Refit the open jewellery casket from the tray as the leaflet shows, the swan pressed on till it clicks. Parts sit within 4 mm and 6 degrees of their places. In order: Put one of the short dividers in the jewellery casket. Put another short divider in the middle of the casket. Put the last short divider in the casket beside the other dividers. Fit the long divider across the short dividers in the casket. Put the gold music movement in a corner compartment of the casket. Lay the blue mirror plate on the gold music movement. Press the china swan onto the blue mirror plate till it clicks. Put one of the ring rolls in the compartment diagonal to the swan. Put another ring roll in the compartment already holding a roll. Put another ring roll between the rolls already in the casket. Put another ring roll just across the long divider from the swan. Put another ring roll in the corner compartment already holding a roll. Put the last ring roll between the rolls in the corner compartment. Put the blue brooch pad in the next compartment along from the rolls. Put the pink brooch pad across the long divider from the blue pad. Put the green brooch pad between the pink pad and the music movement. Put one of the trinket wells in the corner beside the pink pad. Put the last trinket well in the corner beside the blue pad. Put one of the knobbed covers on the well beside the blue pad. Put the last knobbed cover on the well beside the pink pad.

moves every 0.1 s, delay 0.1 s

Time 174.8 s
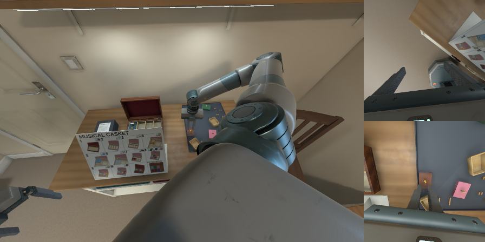C552 R523679369500600497600500495022e597563368 L363651253500600500564500577128e412519278 E450552

R577501492
R571503493501503500500
R556507494501503500503
R538511496502503500500
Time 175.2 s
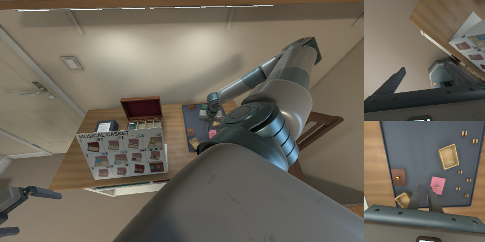C552 R549680368500600499600500491022e608550360 L363651253500600500564500577128e411519278 E450552

R520511497
hold
hold
hold
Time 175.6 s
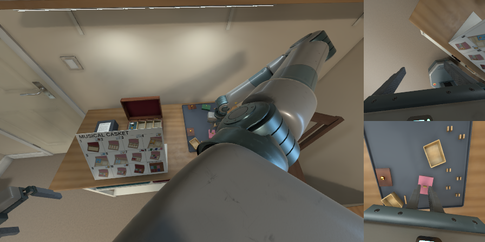C552 R556683367500600500599500489025e608549359 L363651253500600500564500577128e411519278 E450552

hold
hold
R501499499
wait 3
R500505498
R499511499500500499500
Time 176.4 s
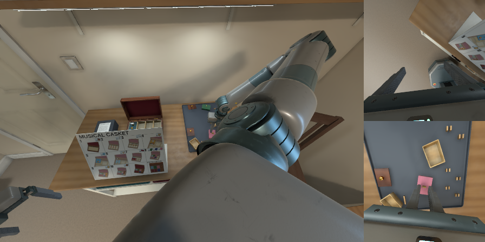C552 R557684367500600500599500489025e609549359 L363651253500600500564500577128e411519278 E450552

R499514499
R499513499
R500509499
R500505498
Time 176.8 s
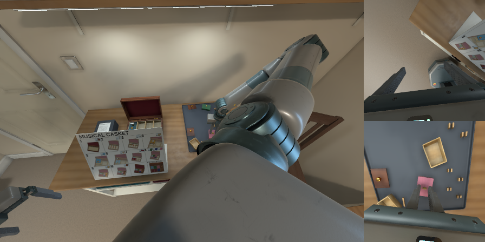C552 R556688367501600500599499489025e607552361 L363651253500600500564500577128e412519278 E450552

hold
hold
hold
R500499499500500500475
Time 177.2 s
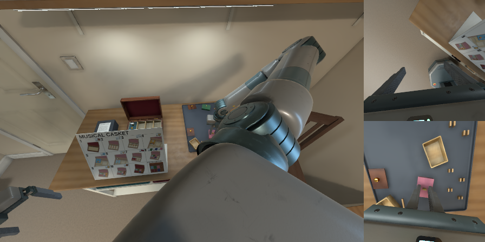C552 R556689367501600500599499489025e606553362 L363651253500600500564500577128e411519278 E450552

hold
hold
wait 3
R500488498
R498477499e509490492
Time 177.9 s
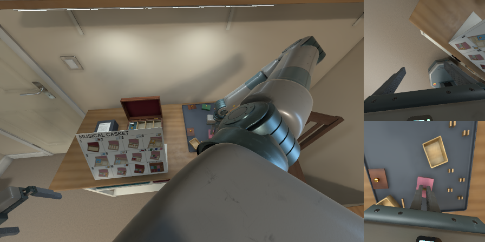C552 R556689367501600500599499489013e606553361 L363651253500600500564500577128e412519278 E450552

R488467501500499500500
R473465503500498500500
R452473505500497500500
R435484508500496500500
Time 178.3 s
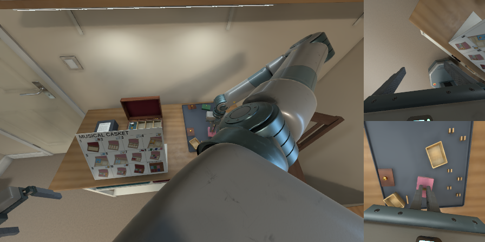C552 R552680368501600500599499490013e609550359 L363651253500600500564500577128e411519278 E450552

R424493511500496500500
R419496512500496500500
R419497511500496500500
R419497510501496500500
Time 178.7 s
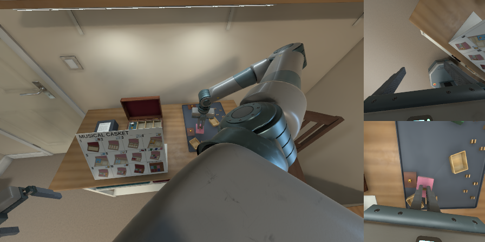C552 R529676371501600499600499494013e599561367 L363651253500600500564500577128e412519278 E450552

R419497510501496501500e439537527
R419497511501496501500
R419497511500496501500
R419498511500496500500
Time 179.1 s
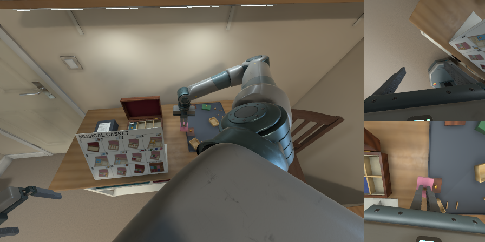C552 R501676375501600500600499499013e579575377 L363651253500600500564500577128e412519278 E450552

R419498511501496500500
R419498510501496500500
R419497510501496501500
R420497510501497501500
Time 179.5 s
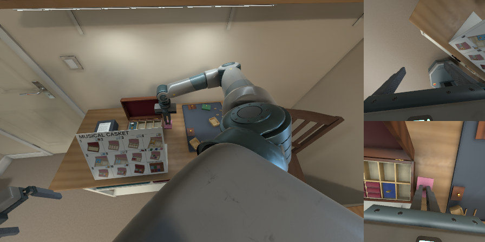C552 R474676379501600499600499504013e554584382 L364651253500600500564500577128e412519278 E450552

R426499510501497500500
R434502509501497500500
R453508506
R471511503501498501500
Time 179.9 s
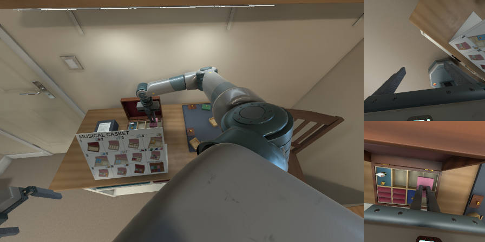C552 R448676383502600499600498508013e530589381 L364651253500600500564500577128e413519278 E450552

R488510501
R497505500501499501500
hold
hold
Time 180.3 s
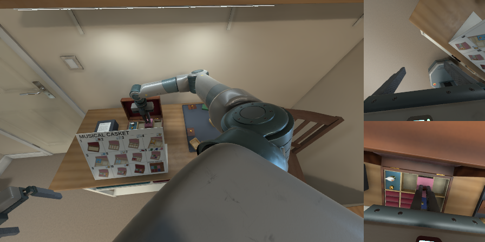C552 R440679384501600500600499510013e523591380 L364651253500600500564500577128e413519278 E450552

hold
hold
R500500498
R501501498
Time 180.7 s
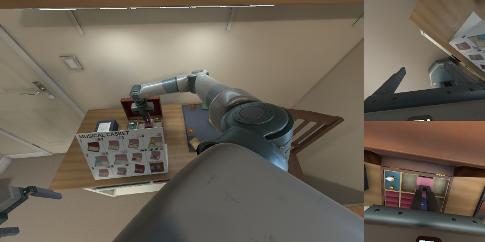C552 R440680384501600500600499510013e523591380 L364651253500600500564500577128e413519278 E450552

R501502498
R500504499
R500505499
R500505499
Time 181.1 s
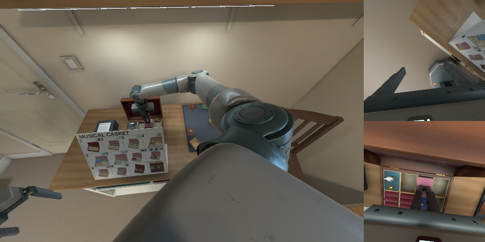C552 R440681384501600500600499510013e522592380 L364651253500600500564500577128e413519278 E450552

R500505498
R500505498
R500505498
R501505499
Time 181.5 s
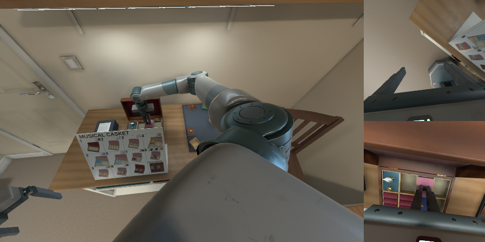C552 R440683384501600500600499510013e522593379 L364651253500600500564500577128e413519278 E450552

R501506499
R501506499
R500506499
R500505499
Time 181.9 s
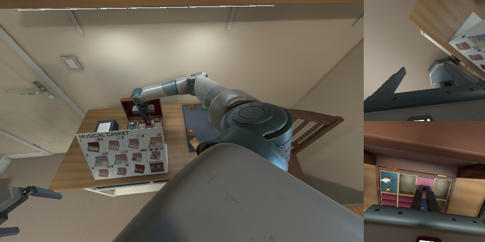C552 R441685384501600500600499510013e522594379 L364651253500600500564500577128e413519278 E450552

R500505499
R500504499
R500503499
hold
